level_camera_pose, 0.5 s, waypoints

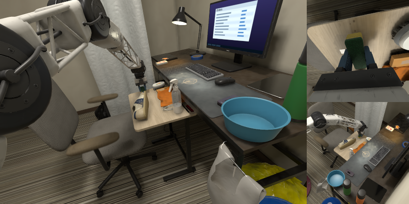R -166 454 1034, 0 100 0, 97 0 25, 33. Camera 501, -8 49 87, 99 16 0
R459614509500600500597500525033

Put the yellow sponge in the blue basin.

R464574498500600500597500525030
